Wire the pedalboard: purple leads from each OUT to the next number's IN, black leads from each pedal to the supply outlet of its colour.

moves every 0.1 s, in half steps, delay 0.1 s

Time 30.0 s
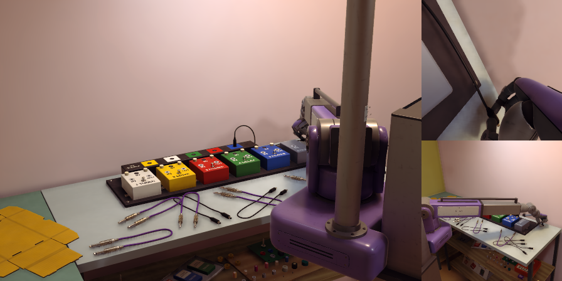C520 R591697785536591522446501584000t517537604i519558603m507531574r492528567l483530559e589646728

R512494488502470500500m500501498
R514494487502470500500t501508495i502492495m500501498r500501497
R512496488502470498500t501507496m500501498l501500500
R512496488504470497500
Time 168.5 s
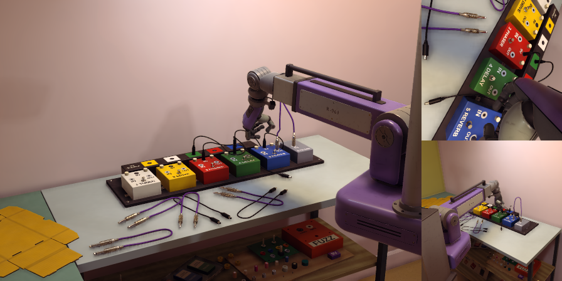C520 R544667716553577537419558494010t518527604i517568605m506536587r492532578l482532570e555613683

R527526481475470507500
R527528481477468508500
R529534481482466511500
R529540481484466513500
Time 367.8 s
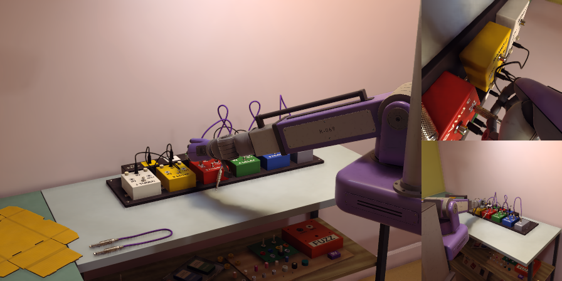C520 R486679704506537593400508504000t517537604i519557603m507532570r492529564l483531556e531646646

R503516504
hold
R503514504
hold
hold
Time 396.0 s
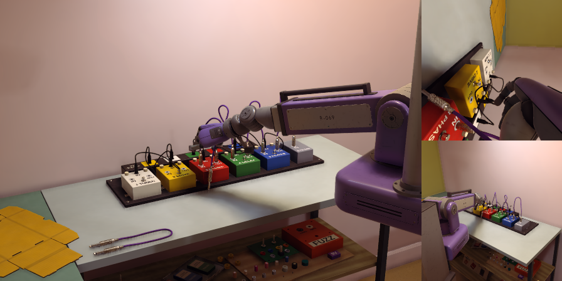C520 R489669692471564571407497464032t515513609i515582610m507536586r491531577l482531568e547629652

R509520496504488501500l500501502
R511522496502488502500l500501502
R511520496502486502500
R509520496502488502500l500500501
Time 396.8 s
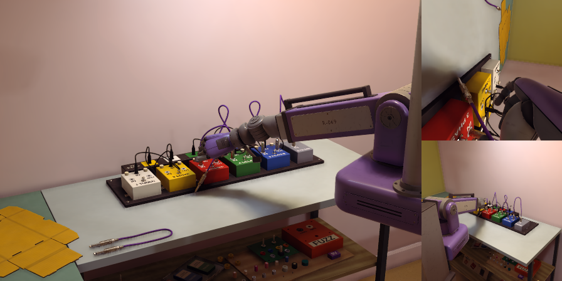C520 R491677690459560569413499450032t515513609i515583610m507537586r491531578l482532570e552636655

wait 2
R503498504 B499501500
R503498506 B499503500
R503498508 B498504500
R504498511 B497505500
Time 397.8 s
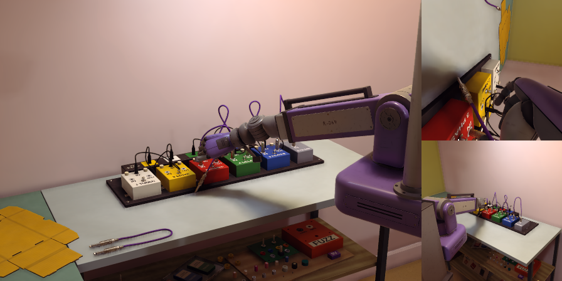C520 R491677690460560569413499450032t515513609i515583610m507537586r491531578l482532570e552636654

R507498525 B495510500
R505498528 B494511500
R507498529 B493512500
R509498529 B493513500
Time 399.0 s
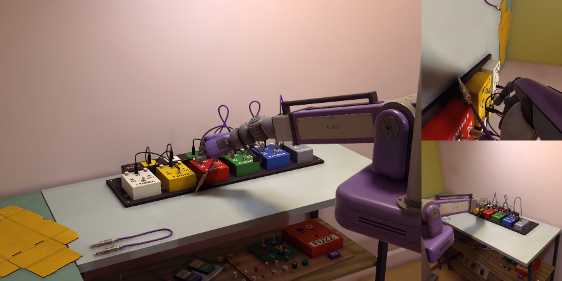C520 R492677690459560569413498450032t515513609i515583610m507537586r491531578l482532570e550637652

R508498533 B492514500
R508498533 B492514500
R508498533 B493513500
R508498531 B493513500
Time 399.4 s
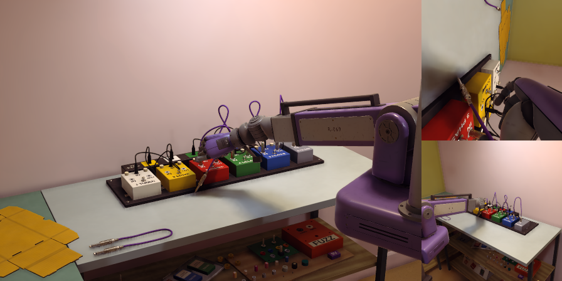C520 R492676690460560569413498450032t515513609i515583610m507537586r491531578l482532570e549637652

R507500529 B493512500
R508498525 B494511500
R508498525 B494511500
R506498523 B495510500
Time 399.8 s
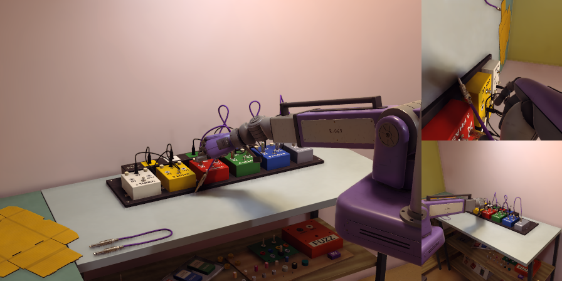C520 R492677690460560569413498450032t515513609i515583610m507537586r491531578l482532570e549637651

R505498519 B495508500
R505498517 B496507500
R505498515 B497506500
R504500513 B497506500
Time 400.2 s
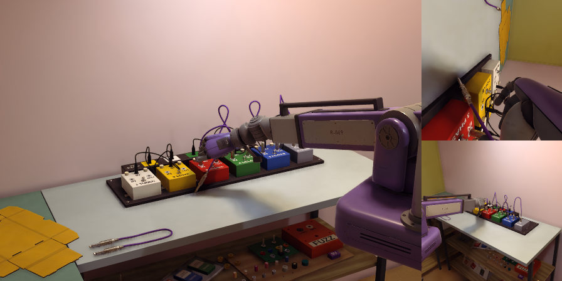C520 R492676690459560569413498450032t515513609i515583610m507537586r491531578l482532570e548637651

R504500509
R503498506 B499503500
hold
hold
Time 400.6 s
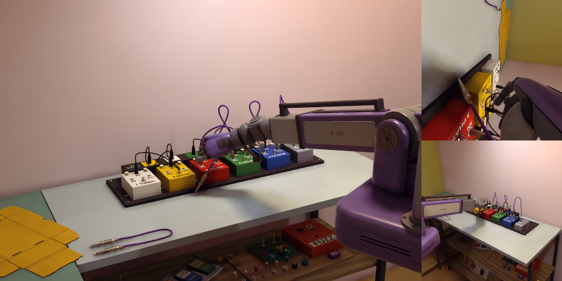C520 R492677690460560569413498450032t515513609i515583610m507537586r491531578l482532570e548637651

hold
hold
hold
hold
R502496500e500500500
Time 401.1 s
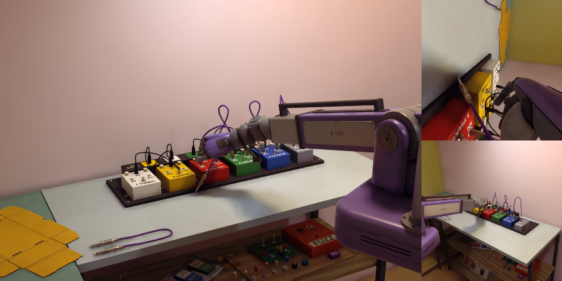C520 R492677690460560569413499450032t515513609i515583610m507537586r491531578l482532570e548637651

hold
Re500504500
Re500502500
Re500506500
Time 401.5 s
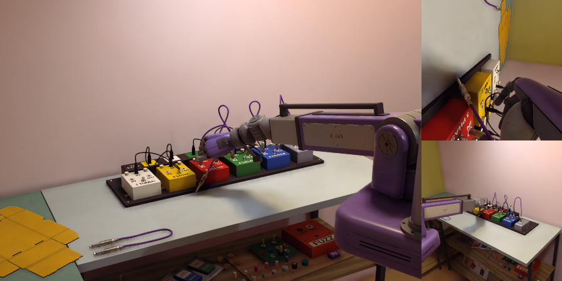C520 R492676690460560569413499450032t515513609i515583610m507537586r491531578l482532570e548638651

Re500504498
Re500506498
Re500506500
Re500508500
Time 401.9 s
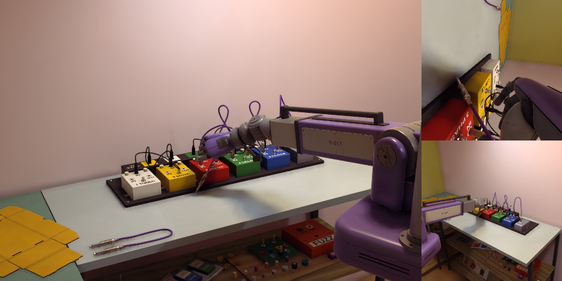C520 R492676690460560569413499450032t515513609i515583610m507537586r491531578l482532570e548639651

Re500508500
Re500508500
Re500508500
Re500508500
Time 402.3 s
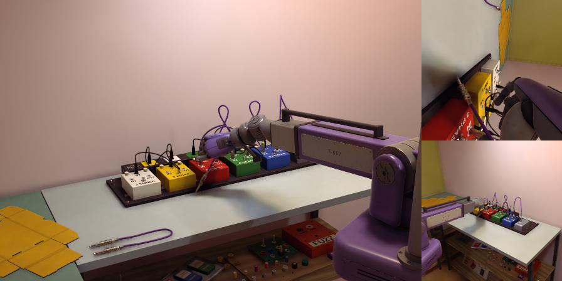C520 R492676690460560569413499450032t515513609i515583610m507537586r491531578l482532570e548641650

Re500506500
Re500506500
Re500506500
R502502500
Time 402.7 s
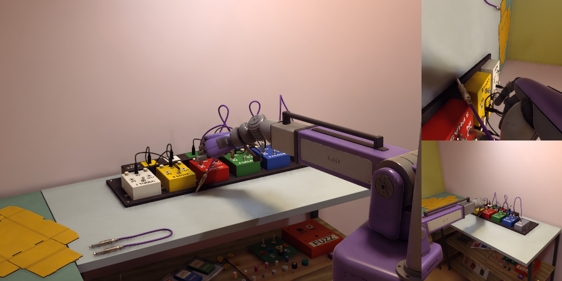C520 R492676690460560569413499450032t515513609i515583610m507537586r491531578l482532570e548641650

Re500504500
Re500504500
hold
hold
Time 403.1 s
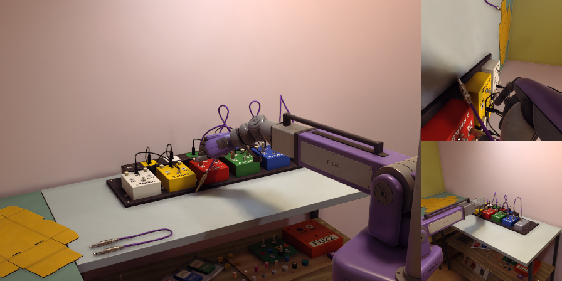C520 R492677690460560569413499450032t515513609i515583610m507537586r491531578l482532570e549643650

hold
hold
R501506496495506509500
R501510494491512516500
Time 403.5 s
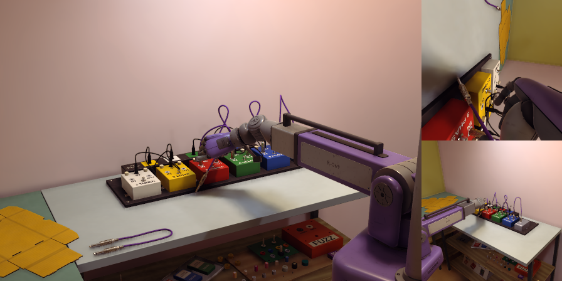C520 R492677690459560569413496451032t515513609i515583610m507537586r491531578l482532570e549643650

R501516492488516522500
R501516492486518527500
R502518489487520529500
R502518489485520531500
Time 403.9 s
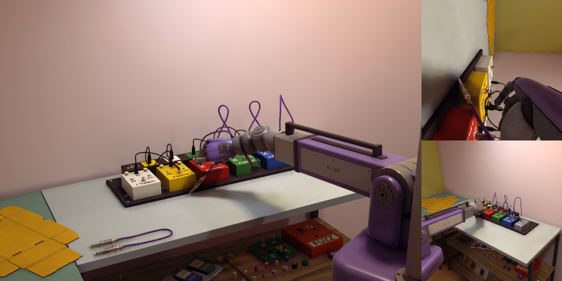C520 R491680688457559568410477464032t515513609i515583610m507537586r491531578l482532570e551651646

R502520489485520531500
R502520489485520529500t500501498i500498497
R502518489487520529500t501505497i501495495
R502518489487520529500t501505497i501495496
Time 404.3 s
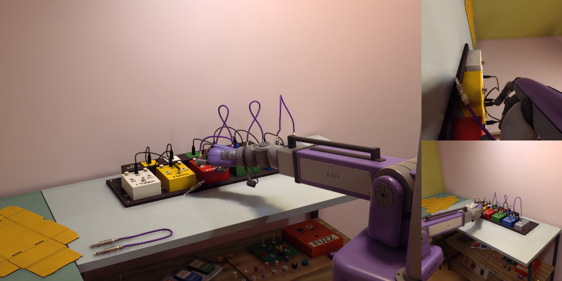C520 R492684686455558568412458478031t515514608i515582609m507537586r491531578l482532570e553658641

R503518491486518525500t500501500i500499500
R501514494489514520500t500505499i501495498m500499499r500499498l501500499
R501506496494510513500t500501499i500499499m499500500r500500499l500500501
R502502498t500505499i500497499l501500500
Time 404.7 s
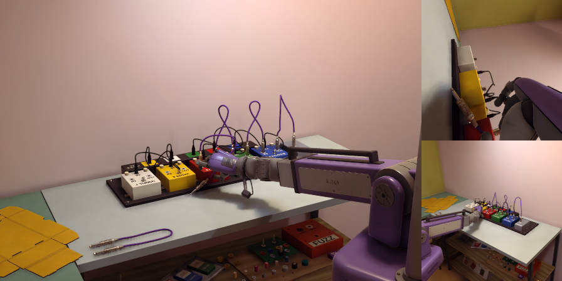C520 R492687685454556569418443492023t516518607i516576606m507536586r491531578l482532570e553666636

Rt501500499i500501500m500500501l500500501
hold
hold
R502504500492498503500t500502499i500496500
R504510499487496504500t500504498i500495500
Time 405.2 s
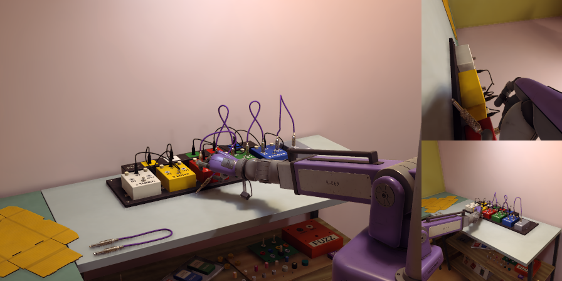C520 R492687685454556569419441493022t517519606i517577605m507536587r491531578l482532570e553667635

R504514501483494507500t500504498
R504514501481494507500t501505499i501495500
R504516501481494507500t501505500i501495500
R502516502485496507500
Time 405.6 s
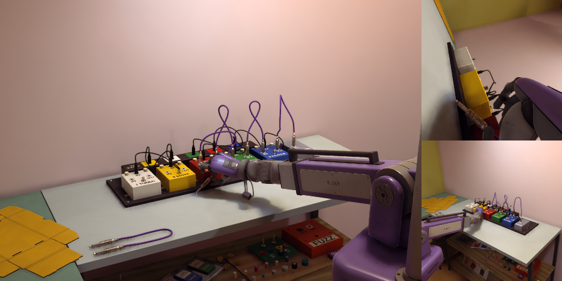C520 R492691685449562560422437498014t517525604i517571605m507536587r491532578l482532570e554669639

R499514504489498504500
R493512507t500499499i500498499
R492512510t500504498i501493497m500499497r500499497l501500498
R492510510t499500500i500499500m499500500r500499500l501501501
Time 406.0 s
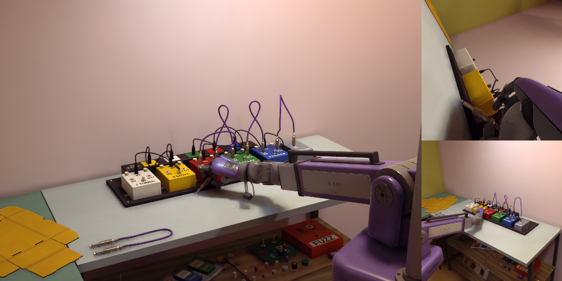C520 R491694686446564555424435501010t518527604i518567605m507536587r491531578l482532570e553671641

Rt500502500i500497500l501500500
Rt500499501i499504502m500501502r500500501l500501502
hold
hold
Rt500503500i500495499
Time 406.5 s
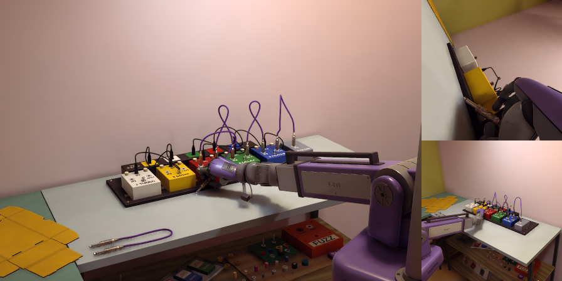C520 R490695687446564555424435501008t517529604i518567605m506536587r491531578l482532570e553672642

Rt500505500i501495499
Ri501495499
Ri501495499
hold
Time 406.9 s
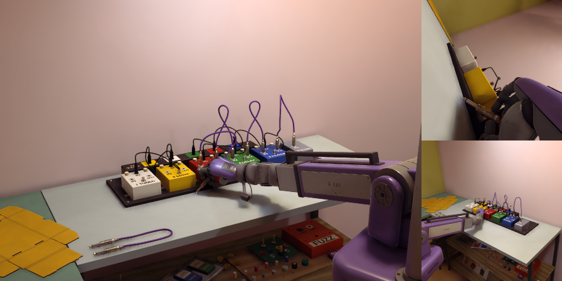C520 R490695687446564555424435501002t517533604i519562604m506536587r491531578l482533571e553672642

Rt500501500i500495499
Rt500501500i499500500
R500500500t500500499i500498499m500500499r500500499l501500499
Rt501502498i501497498m500498496r500499496l501499496
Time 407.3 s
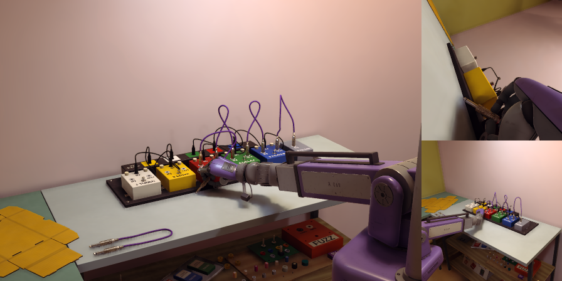C520 R490695687446564555424435501000t517534604i519559604m506536587r491531578l482533570e553672642

Rl502499496
Rt500504499i501496498m500498496r500499496l502499496
Rm500498496r500499496l501499496
Ri500496498m500498496r500499496l501499496
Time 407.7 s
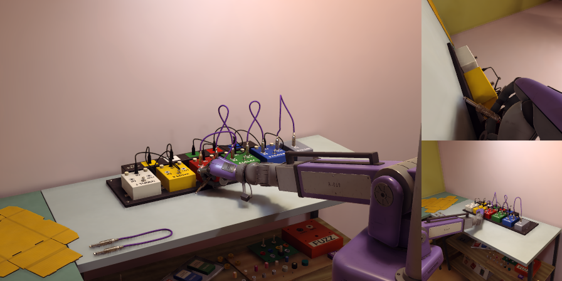C520 R490695687446564555424435501000t518535603i519558604m507534583r492530575l483531566e553672642

Rm500499496r500499496l501499496
Ri501495498m500499496r500499496l501500497
Rm500499496r500499496
hold
Rm500500497r500500496l500500499
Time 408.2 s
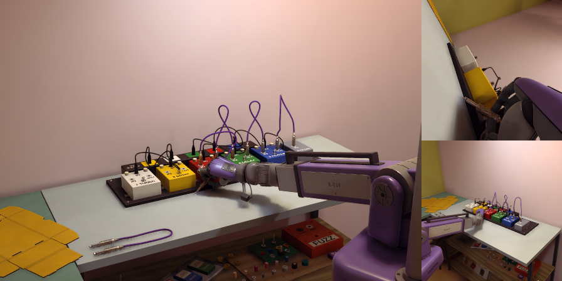C520 R490695687446564555424435501000t518536604i519559604m507532577r492529569l484531561e553672642

hold
hold
Rm500500498r500500497
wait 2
R504492497t500506496i501491494m500500501r500501499l501500501
R505486495t501512493i503485490
R509476492t502515490i504483487m500500499r500501498l501500500
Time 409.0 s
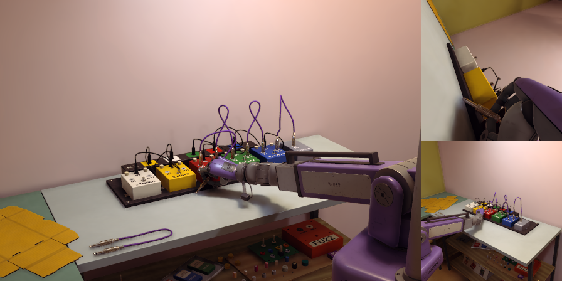C520 R490694686446564555424435501000t517536603i519558604m507532574r492529567l483531559e553671641

R511468492m500500498r499500497
R507454493502498500500t502516491i504483488m500500497r499500496l500500499
R501442496508498497500
R494430499513496492500m500500498l500500499
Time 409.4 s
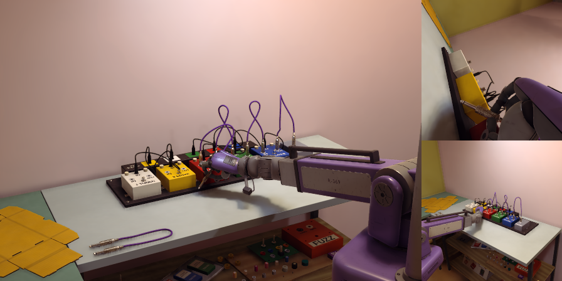C520 R491686685447564556423436499000t517537603i519557604m507532571r492529565l483531557e554664640

R489424504518496489500
R485428509522496486500
R483436509524494486500
R481448509522494486500
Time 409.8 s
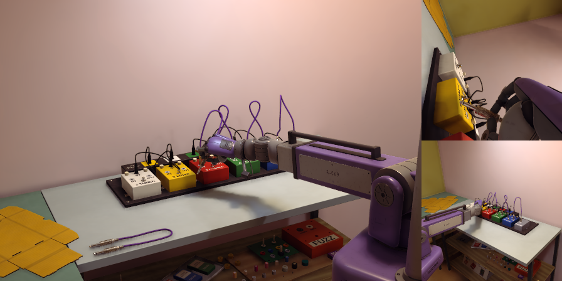C520 R489672687451560563417445488000t517537604i519557604m507532570r492529564l482531557e551651641

R481456507522494486500
R483464509524494486500
R483468509524494488500
R483472509524494486500
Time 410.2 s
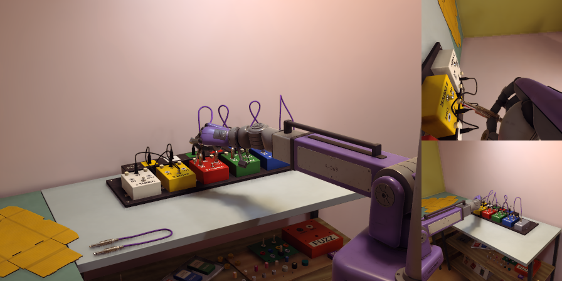C520 R485665688453556569414455478000t517537604i519557604m507532570r492529564l482531557e548646642

R481472509524494486500
R481476509524494486500
R481480509522494486500
R480482512522496486500
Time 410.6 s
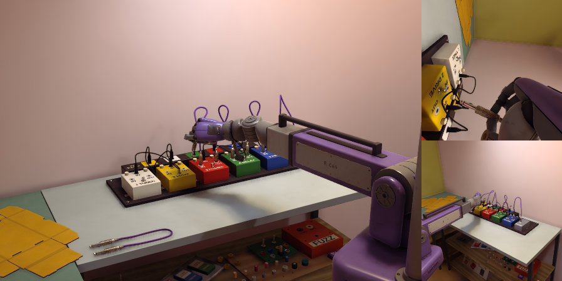C520 R481659691456548576411470467000t517537604i519557604m507532570r492529564l482531557e543640644

R478488514524496486500
R476500514524494486500
R472510515524494486500
R472526513522494486500
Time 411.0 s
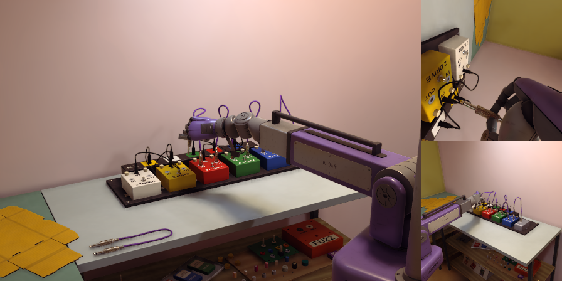C520 R476658694457540581410484461000t517537604i519557604m507532570r492529564l482531557e539639645

R476540512520494486500
R482542511518496487500
R485534509514498489500
R492518503507498495500
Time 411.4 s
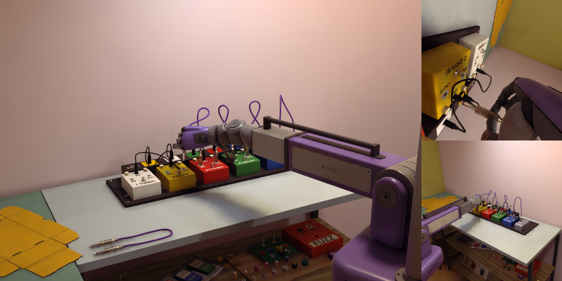C520 R471666697458532585410499456000t517537604i519557604m507532570r492529564l482531557e532645648

R498506500
hold
hold
hold
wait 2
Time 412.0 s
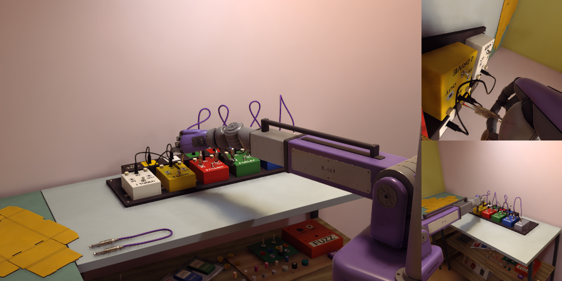C520 R471667697458531585410500456000t517537604i519557604m507532570r492529564l482531557e532646648

R504496499
hold
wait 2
R500504500495500497500
R498508502491500494500
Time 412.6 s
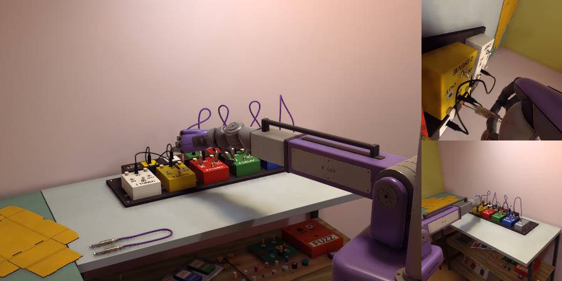C520 R471667697458532585410500456000t517537604i519557604m507532570r492529564l482531557e532646648

R497512505486498492500
R497514505486500492500
R499516504491500494500
R502518502495500497500
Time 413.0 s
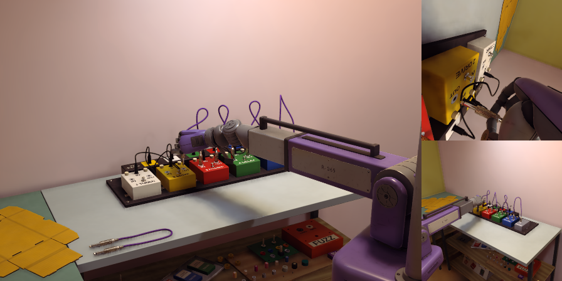C520 R470671698460541582410501455000t517537604i519557604m507532570r492529564l482531557e530645651

R504522499
R502524498
R502516498
R502506500
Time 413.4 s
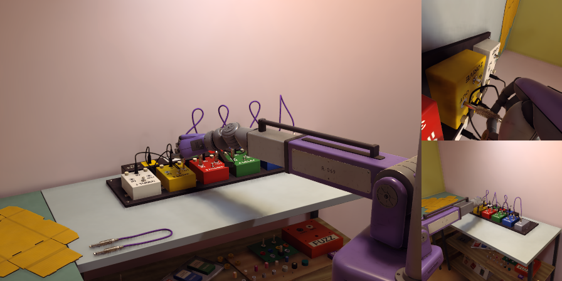C520 R470675698460542581411501455000t517537604i519557604m507532570r492529564l482531557e530648651

hold
hold
R500506500t504518488i504481485
R500512500t505520487i505480484
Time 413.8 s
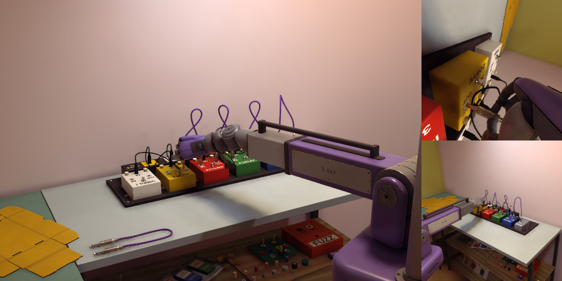C520 R470675698460542581411501455000t516537603i519557604m507532570r492529564l482531557e530649651

R500514502
R500514502
R500516502t504520487
R500518502
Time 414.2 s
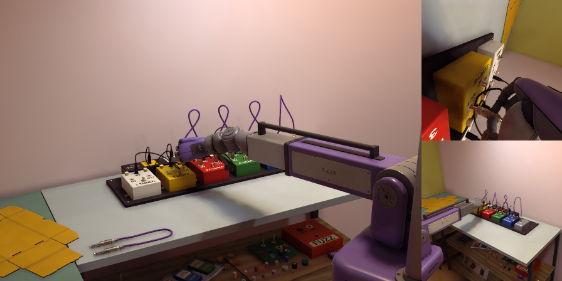C520 R470677698460542581411501455000t517537603i519557604m507532570r492529564l482531557e530650651

R501522504
R499524504
R499522504
R499520504
